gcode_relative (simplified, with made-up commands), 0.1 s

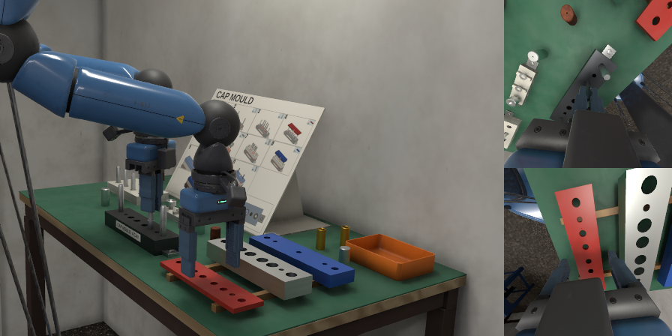R 288 -305 50, 0 0 -100, 100 0 0, 74. L 317 -44 79, 0 0 -100, -91 -41 0, 9. Base. Camera -248 -1121 415, 59 78 -21, 81 -59 4

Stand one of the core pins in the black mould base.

T2 G91 G1 X0.0 Y0.0 Z0.0 A0.0 B0.0 C0.0 S0.0
